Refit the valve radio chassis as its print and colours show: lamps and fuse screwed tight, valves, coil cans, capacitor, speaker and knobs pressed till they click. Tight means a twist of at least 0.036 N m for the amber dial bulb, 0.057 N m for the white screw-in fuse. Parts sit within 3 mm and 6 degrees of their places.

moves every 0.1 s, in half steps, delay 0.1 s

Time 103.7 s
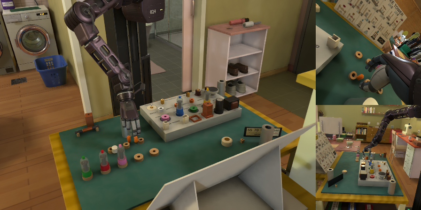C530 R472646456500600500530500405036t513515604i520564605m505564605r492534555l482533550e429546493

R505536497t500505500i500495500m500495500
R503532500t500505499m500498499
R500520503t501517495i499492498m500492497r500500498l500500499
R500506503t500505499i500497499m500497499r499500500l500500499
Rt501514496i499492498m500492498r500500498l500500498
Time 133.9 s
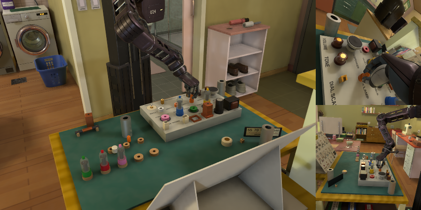C530 R533641517500600501580501440006t512530604i519549604m505549605r492536547l482535543e473559491

R503500503500584500500e570512521
R502502504500572500500t500508498m500496498e623454523
R501500498497550500500e610442520
Rm500494497
Rt501509497i500498500m500495498
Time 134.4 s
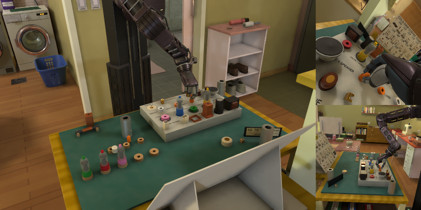C530 R533641517500600500538500407007t511529605i519548604m505549605r492536547l482535543e493555496

Rt502508497i500499500m500496498
Rt501507498m500497499
Rt500506498r500500501
Rt500504499i500499500m500498500
R500500500500498500500t500501500i500499500m500499500r500500499
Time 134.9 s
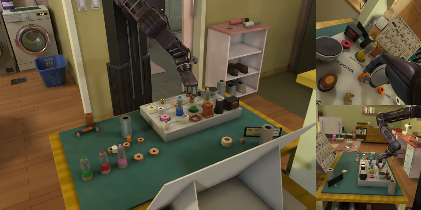C530 R533641517500600500538500408007t512529604i520549605m505549605r492536548l482535543e493554496

R500500500500480500500t500499500i500502500m500502500r500500499
R499500502500440500500t500497500i500504500m500504500e464488481
R499500502500406500500e421492467
R497500503500390500500i500502500m500503500e394500465
R499498502498386499500t500498500
